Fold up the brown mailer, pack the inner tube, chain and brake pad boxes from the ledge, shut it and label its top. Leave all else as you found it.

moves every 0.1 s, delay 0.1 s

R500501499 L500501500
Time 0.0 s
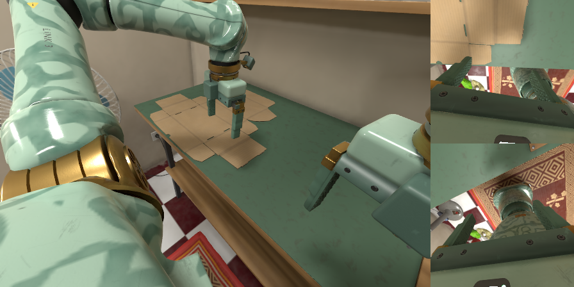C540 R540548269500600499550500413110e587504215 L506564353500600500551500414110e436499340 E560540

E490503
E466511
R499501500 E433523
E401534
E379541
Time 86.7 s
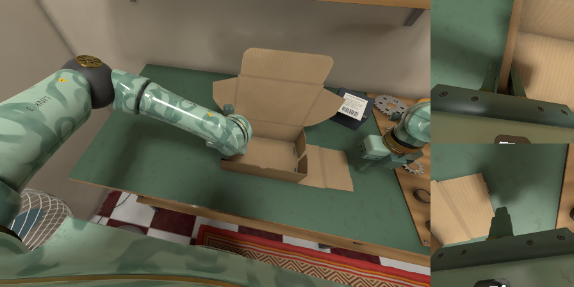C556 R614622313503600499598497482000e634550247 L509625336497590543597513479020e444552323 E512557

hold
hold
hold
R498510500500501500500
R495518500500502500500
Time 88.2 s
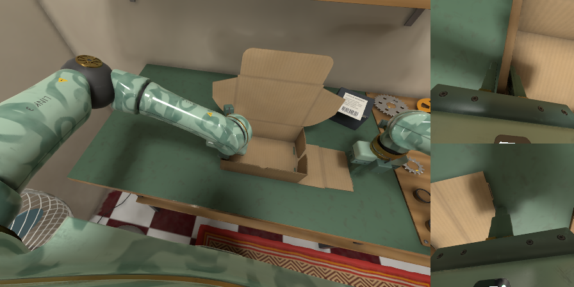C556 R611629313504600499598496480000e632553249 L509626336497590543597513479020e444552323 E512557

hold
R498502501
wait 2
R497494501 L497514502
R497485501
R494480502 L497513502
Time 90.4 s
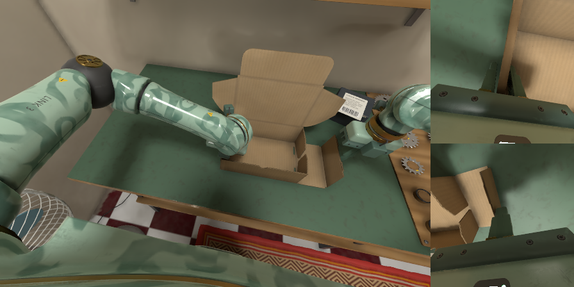C556 R591612317486599503597514480000e632549252 L509625336496590543597514479020e443552323 E512557

R474479507499500498500
R473482507499500496520
R474486506499500496500
R476490506499500496540
R478496506499500496525
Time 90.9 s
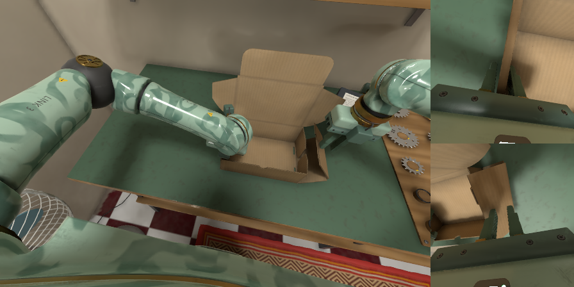C556 R577602320492600501598508480040e627546263 L509625336496590543597514479020e444552323 E512557

R479501506499500496524
R480506505499500495500
R481511505499500496510
R484517504499500498500
R488521503500500499500
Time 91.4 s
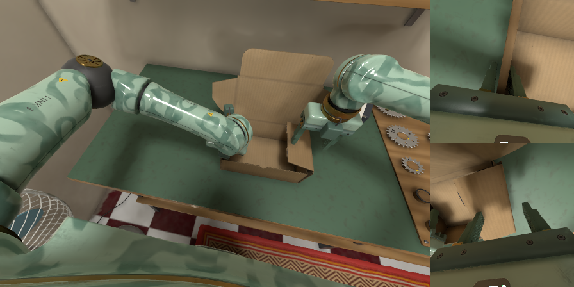C556 R566605323499600500598500480074e619546273 L509625336496590543597514479020e444552323 E512557

R493523502505500499500
R498523501509500498489
R503522500512500497500
R505521500513500497485
R507518500514500495500
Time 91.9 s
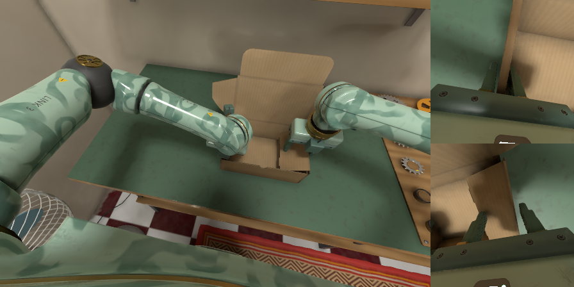C556 R565616323504599517598500480048e620554270 L509625336496590543597514479020e444552323 E512557

R508514501514501493486
R509509502512502493500
R510506503511502492488
R509507503509499491500
R509509503507497490490
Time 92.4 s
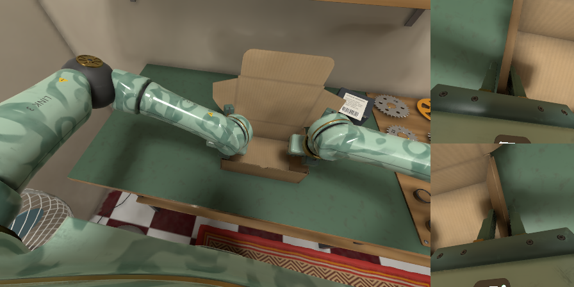C556 R568620324516591538597492478023e621559267 L509625337496590543597514479020e444552323 E512557

R507512503504498493494
R505516502
R504515502
R503514501
R502512500
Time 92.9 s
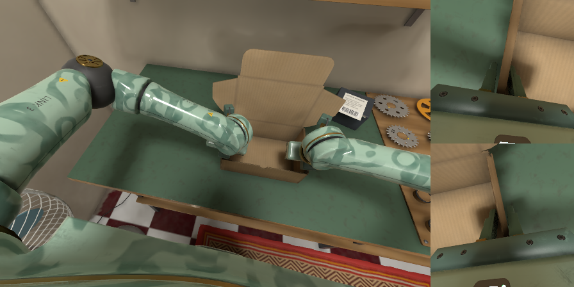C556 R569623324520588542597488480019e620561266 L509625336496590543597514479020e444552323 E512557

R502512500
R502513500
R502513500499500498490
R502513500
R502514500
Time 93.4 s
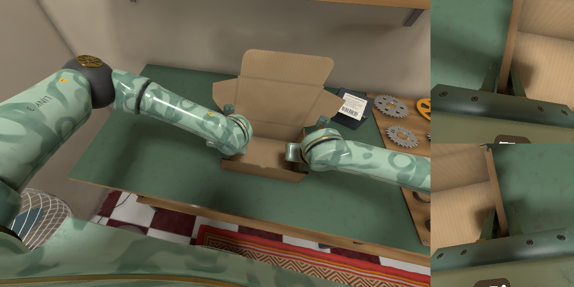C556 R570625324520589542597488480015e620562266 L509625337496590543597514479020e444552323 E512557

hold
R502515501
R502516501
R502517501499501497510
R502519501499501497506
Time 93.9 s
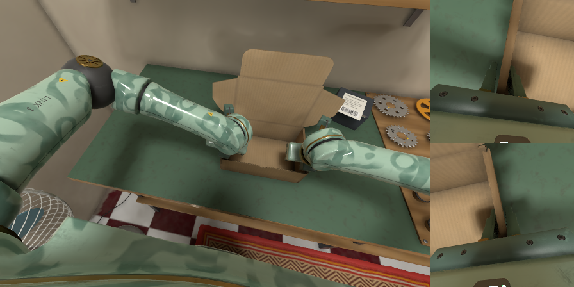C556 R570625325518589542597490480014e621562266 L509625337496590543597514479020e444552323 E512557

R502520501
R502517501
hold
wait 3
R504512501502501497495
R506507501502501497486
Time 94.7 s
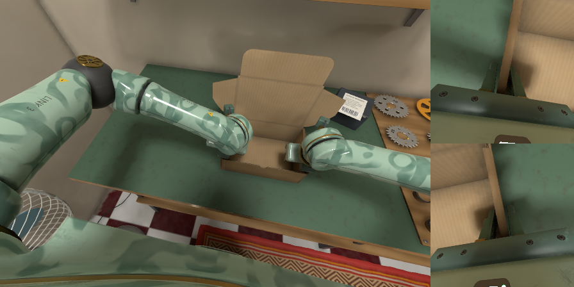C556 R570626324518590540598489481020e620562266 L509625337496590543597514479020e444552323 E512557

hold
R505507501502501495500
R505509502
R505511502
R505513502
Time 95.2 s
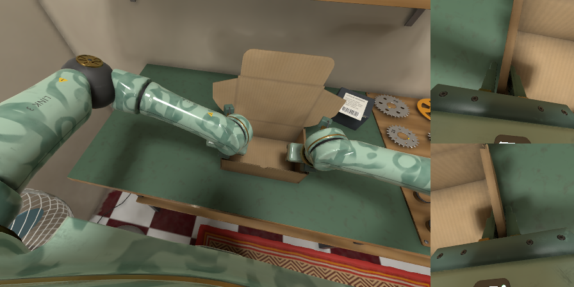C556 R570626324516590540598491480013e621562265 L509625337496590544597514479020e444552323 E512557

R505514502502501494509
R505516501
R506517501502500493510
R505517502502500495506
hold
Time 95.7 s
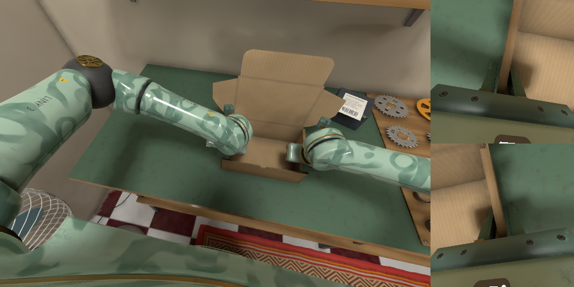C556 R570627324519590540597488481023e621562266 L509625337496590543597514479020e444552323 E512557

hold
R504516502503501498500
hold
hold
hold
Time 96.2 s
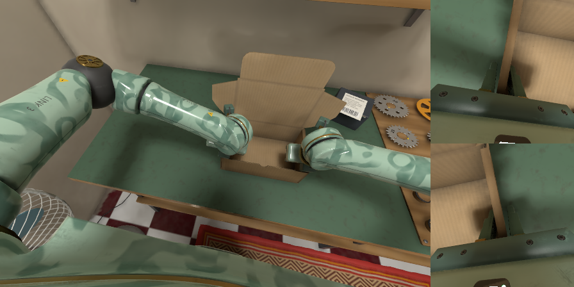C556 R570626324519590539597487481021e620562266 L509625337496590543597514479020e444552323 E512557

R503513502503501498515 L498510502505500500515
R503507502504501500500 L498505502504500499500
R501494500505501506500 L500492499503500493500
R499478497506501511500 L500476496502500488500
R497461493506500508500 L500461493501500490500e480476503
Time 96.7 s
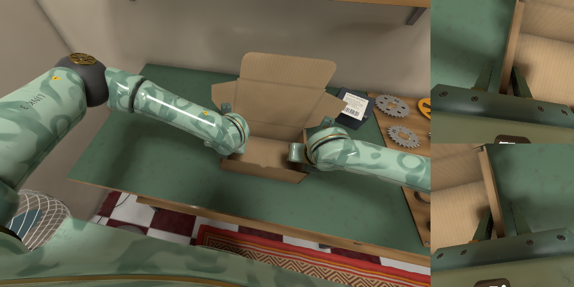C556 R570621322512590542598497479036e624559261 L508620335504590544598505480035e438549322 E512557

R499454489502500504514 L498455490500500495514
R506454489496500502500 L492454492496500500500
R511457490492499502500 L487458495492500502500
R508474493494499501500 L490474498494500502500
R503492496497500500500
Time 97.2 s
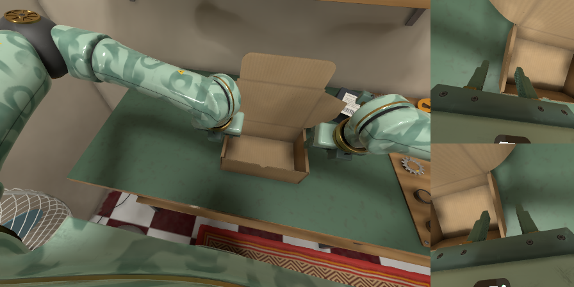C556 R572599318507592537598501480050e630547258 L504598332507592537598501480049e431534323 E512557

L500501499
hold
hold
L500502500
Re500495500
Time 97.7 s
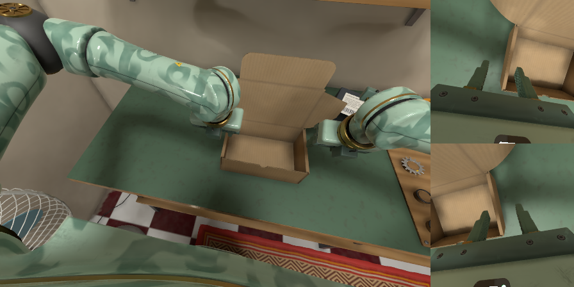C556 R573599317507593536598500480050e629547258 L504598332506593537598501480049e431534323 E512557

R501503500e499494499 Le500498498
Re499495498 Le500497498
Re498495497 Le500497497
Re498493497 L501502499e500496496
Re497492497 Le500495496
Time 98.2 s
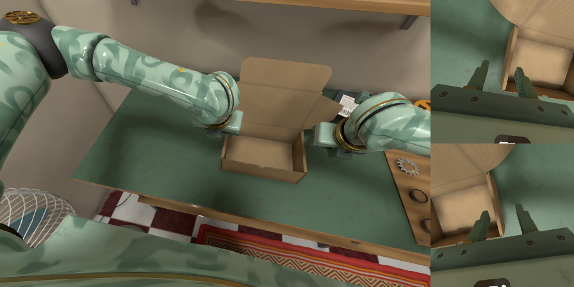C556 R573604319507593536598500480050e629549259 L505603334506593537598501480049e431537324 E512557

R500502499e497492497 Le500495496
Re497491496 Le500494495
Re496490496 L500502499e500493494
Re496489496 Le501492494
Re496489496 Le501492494
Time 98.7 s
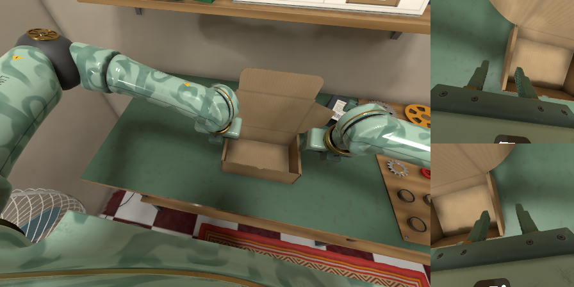C556 R574614322508593536598500480050e627553260 L505613337506593537598502480049e433543324 E512557

Re496489496 L501502499e501493494
Re496488497 Le501492494
Re496488497 Le501492494
R500501499e495489497 L500501498e501492494
R500501500e495488497 Le501491494
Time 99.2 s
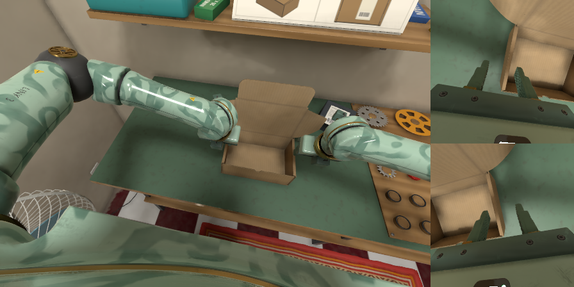C556 R574625325508593536598500480050e625558262 L506624340506593537598502480049e434550324 E512557

Re495488498 Le501491494
Re495488498 L501500499e502491494
Re495488498 Le502491494
R500500499e495488498 Le502490494
Re495488498 L500501499500500499500e502490494
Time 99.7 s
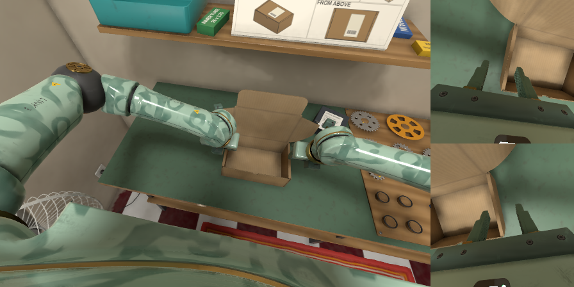C556 R575636328508593536598500480050e623563263 L506635342506593537598502480049e436557322 E512557

Re495488498 Le502490494
Re495488499 L500500499e503491495
Re496490499 Le503492496
Re497493499 Le502494497
Re498495499 L501500499e502496498
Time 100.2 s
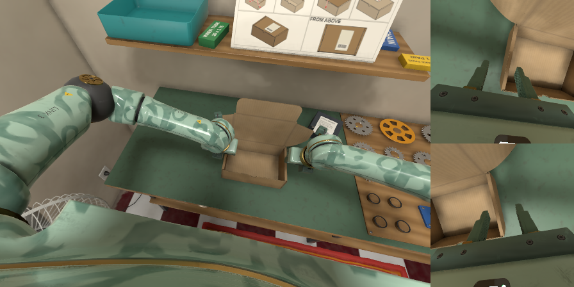C556 R575645329508593536598500480050e620567264 L507644343507593537598501480049e438562321 E512557

R501500499 Le501495499
hold
hold
R500500500
hold
hold
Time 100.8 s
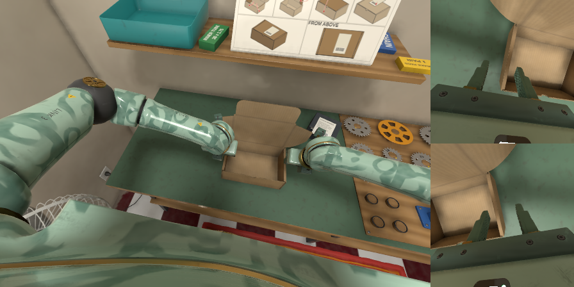C556 R575646329508593536598500480050e620568264 L507645344507593537598501480049e439562321 E512557

hold
E493496
E472483
E447467
E432457
E438461
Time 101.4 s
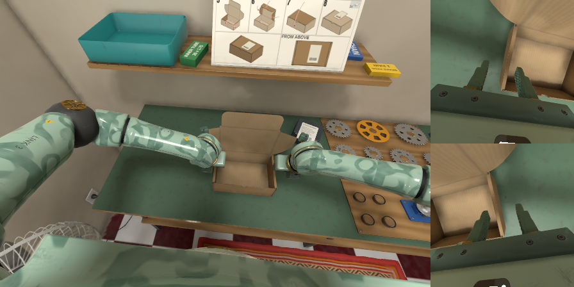C550 R557648339501593537600500498050e613569283 L487647341500593537600501497049e424564306 E502550

hold
hold
hold
hold
hold
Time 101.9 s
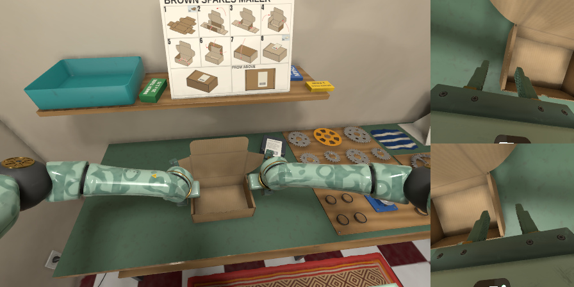C545 R542650344496593537599500511050e605571296 L473649336495593537599501511049e415566294 E494545

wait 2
R510479499498500500500 L498474499500503500505
R519456499496500500500 L495447499499506500510
R521448498496500500500 L494438499499508500500
R522449498496500499500 L494438500499508500505
R522449499495500499500 L494438500499508501500
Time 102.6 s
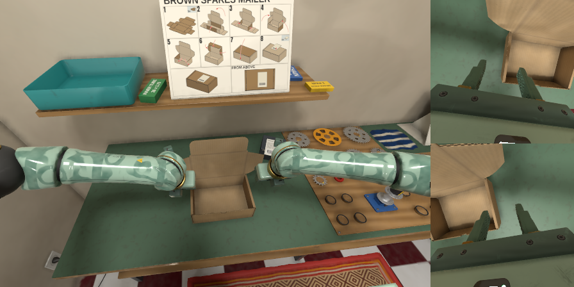C545 R550631344496594533599500511050e615559294 L471627336499593537600500502064e406550294 E494545

R521449499495500500500 L494439500499508501503
R522449499495500500500e514468493 L494438500499508501500
R522449499495500499500 L494438499499508500500
R522449498495500499500 L494438499499508500500
R521453498495500499500 L494439499499508501500
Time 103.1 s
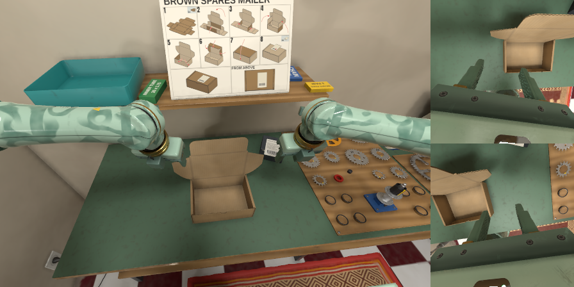C545 R561603344497597525599500511050e623543289 L467593336505594535599500487067e398530290 E494545

R513471499 L494438499499508501500
R505491500498500500500 L495442499499507500500
R501499500 L497465499499504500500
L499488500
L501499500
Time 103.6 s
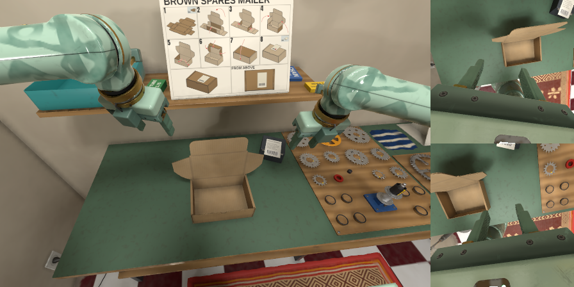C545 R565593344497598521599501511050e624540288 L465567335508594533597500476067e395518286 E494545

hold
hold
R501501499
R501500498 L500500498
L500500498
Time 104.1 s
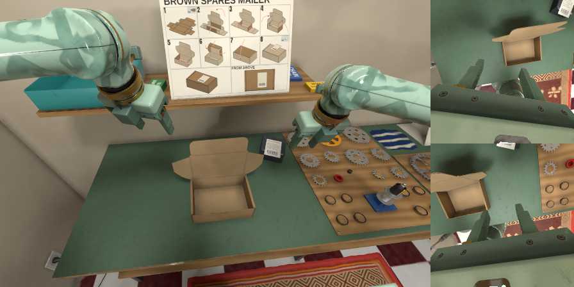C545 R566593344497598520599501511050e624540288 L465566335508594533597500476067e395517286 E494545

hold
hold
R501501499 B500500501
B503493506
B509481516
B516470527
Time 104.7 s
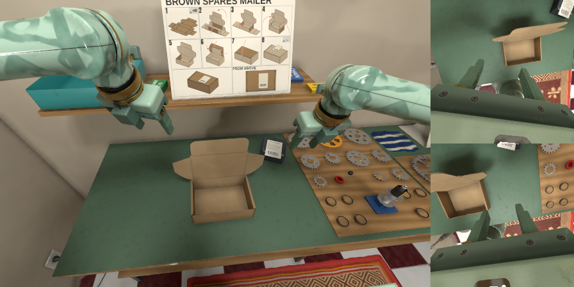C545 R566592344498598521599500511050e626540289 L465566335509594533597500476067e396517287 E494545

B520462535
B522459538
B520462535
B516469529
B510480519
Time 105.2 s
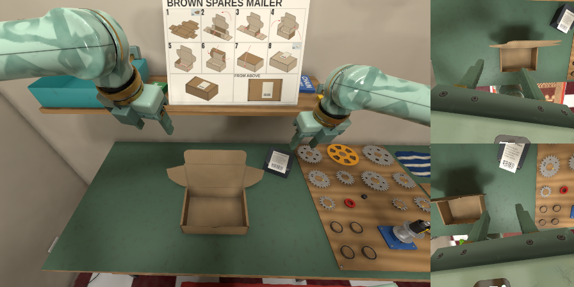C545 R565593343497598520599501511050e624540287 L465566335508594532597500476067e394517286 E494545

hold
hold
hold
hold
hold
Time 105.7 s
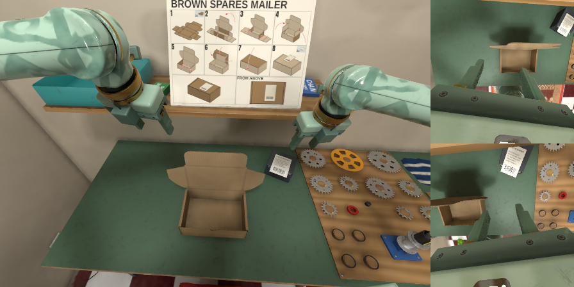C545 R566592344497598521599500511050e625540288 L465566335508594533597500476067e395517286 E494545

L501501500
hold
hold
hold
R501501500
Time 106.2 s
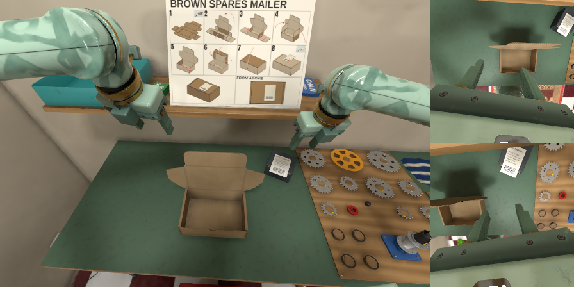C545 R566592344497598521599501511050e624540288 L465566335508594533597500476067e395517286 E494545

L498500509
L490499530
L483498549
L480498556
L480497557501501500500
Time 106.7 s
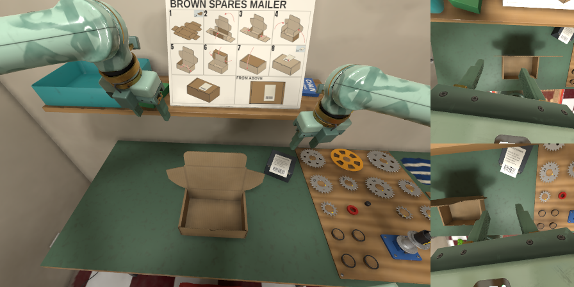C545 R566592344497598521599501511050e624540288 L459565353508594532597500476067e398521289 E494545

L481497556
R500501499 L481497555
L481497556
L483498548
L491500525
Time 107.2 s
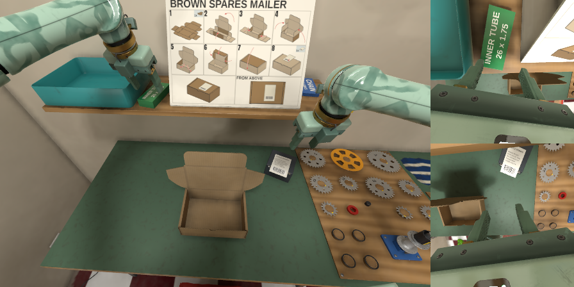C545 R566593344497598521599500511050e624540288 L448563382509595531597499475067e415525299 E494545

hold
hold
hold
L499509503501500500500
L499517506
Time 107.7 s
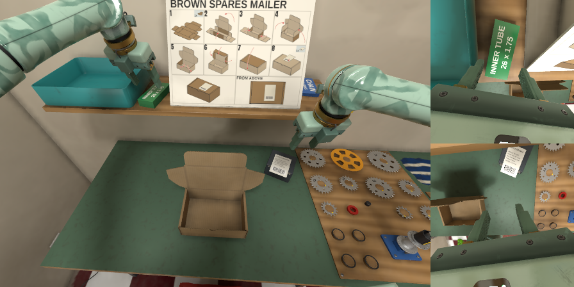C545 R566593344497598521599501511050e624540288 L447564384509594533597500475067e416526300 E494545

L499520506501500500500
L498519505
L499519505501501500500
L501519506
L501516505
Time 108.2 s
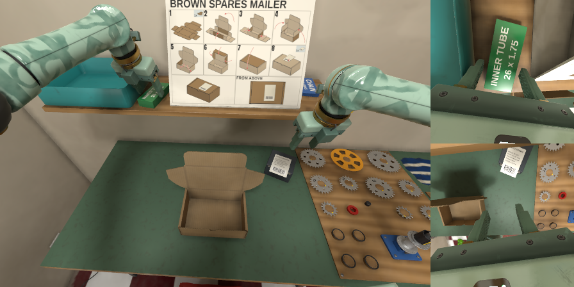C545 R566593344497598521599501511050e624540288 L447575388509594534597500474067e418532301 E494545

L501512504
L501507501
L500503500
hold
hold
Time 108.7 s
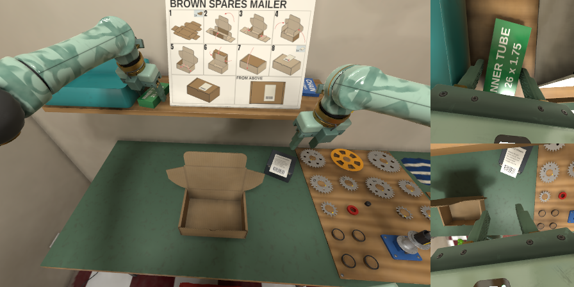C545 R566593344497598521599501511050e624540288 L447578389509594534597500474067e420533301 E494545

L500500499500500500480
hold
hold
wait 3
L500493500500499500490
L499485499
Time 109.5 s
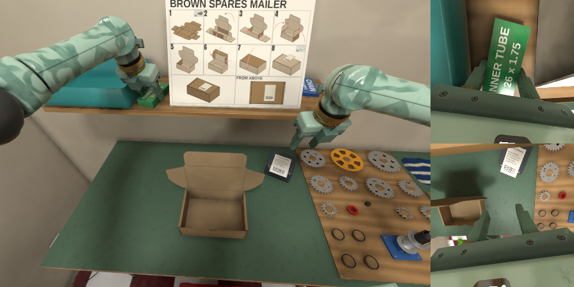C545 R566593344497598520599501511050e624540288 L447577389509594534597500474054e420533301 E494545

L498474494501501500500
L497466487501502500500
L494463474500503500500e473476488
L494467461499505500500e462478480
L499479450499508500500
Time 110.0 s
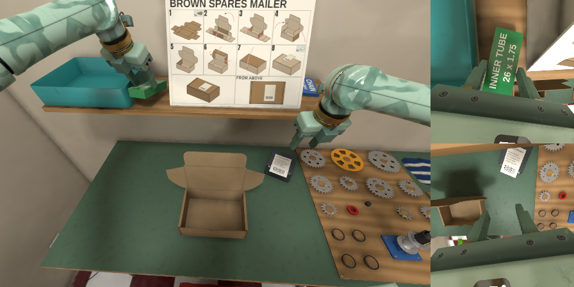C545 R566592344497598520599501511050e624540288 L445559378510593535595501470056e408523296 E494545

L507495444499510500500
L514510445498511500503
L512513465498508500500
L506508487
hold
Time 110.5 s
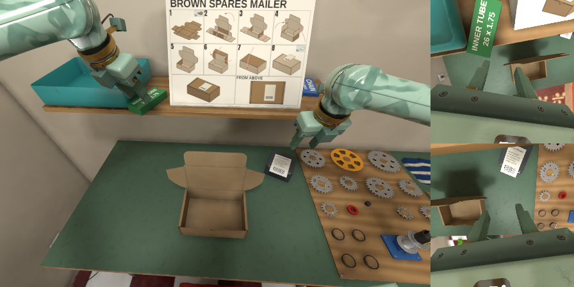C545 R566592344497598521599501511050e624540288 L450560358514593533590501457047e394523287 E494545

hold
hold
L499501501500500500509
L495503515500501500500
L490505530500502500516
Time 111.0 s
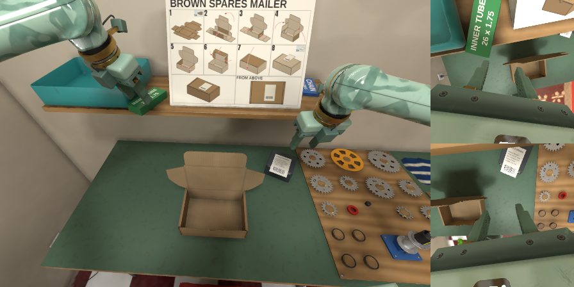C545 R566592344497598521599501511050e624540288 L449561361515594532590501457056e396524289 E494545

L488506538499502500500
L488507537500502500503
L491511529
L494515520501501500500
L498519512
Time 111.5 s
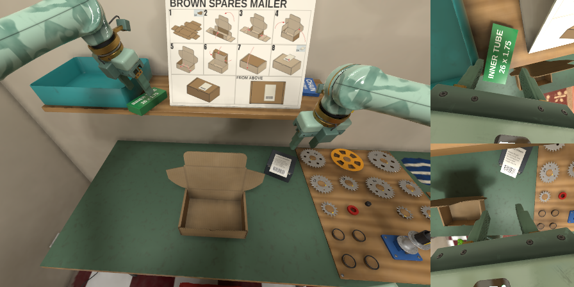C545 R566592344497598521599501511050e624540288 L444565377516594530589500453068e406528296 E494545

L501522508
L502523506
L503530507
L504534508
L505536509
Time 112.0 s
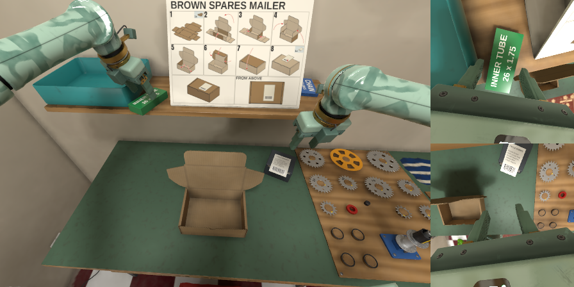C545 R566592344497598521599501511050e624540290 L443569382512593534589506454069e408531299 E494545

L499505507499500500500
hold
hold
hold
hold
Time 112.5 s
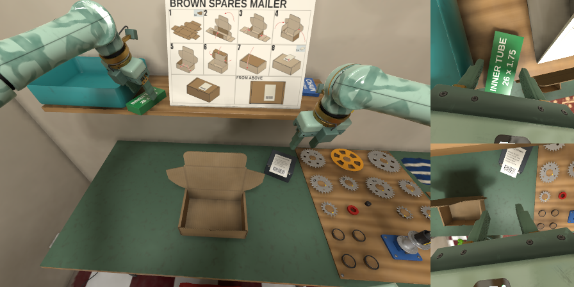C545 R566592344497598521599501511050e624540289 L444570382511593534589506454068e409531298 E494545

L500504503
L501507503499497505500
L503509500498495509500
L504509500499496507500
L502512503
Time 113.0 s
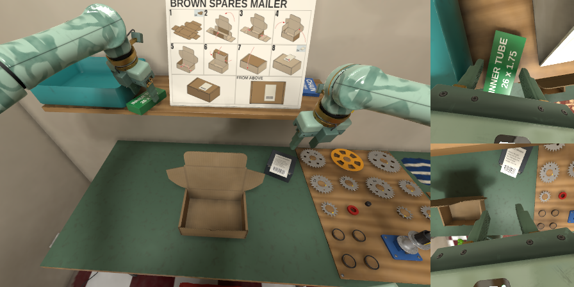C545 R566592344497598521599501511050e624540288 L444573382502595532590512459068e413530299 E494545

L499513504
L499511503
hold
L501502499
hold
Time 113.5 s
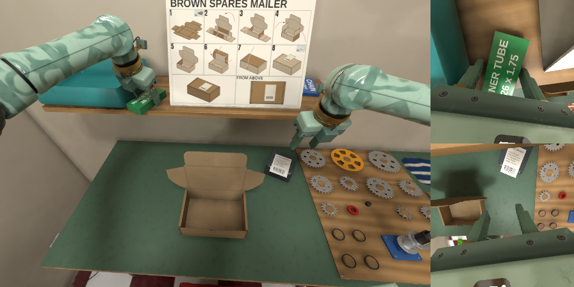C545 R566592344497598521599501511050e624540288 L444577383501595532590513459068e414532300 E494545

hold
L500502500500500500475
hold
hold
hold
